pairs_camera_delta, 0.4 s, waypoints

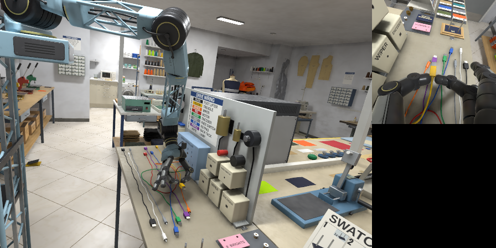R -27 255 910, 22 87 -43, -84 -6 -54, 6, tips 0 -19 160, 30 94 176, 0 11 161, -30 105 172. Base. Camera 565, 11 -96 -24

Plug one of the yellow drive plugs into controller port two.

position x=+4 y=-38 z=+26 rotation rx=+4.9 ry=-24.9 rz=-7.6 grip=-6 thumb thumb_x=+0 thumb_y=+20 thumb_z=-14 index index_x=+0 index_y=+0 index_z=+0 middle middle_x=+0 middle_y=-30 middle_z=-21 ring ring_x=+0 ring_y=+2 ring_z=-1 | base forward=+0 left=+0 turn_left=+0.0
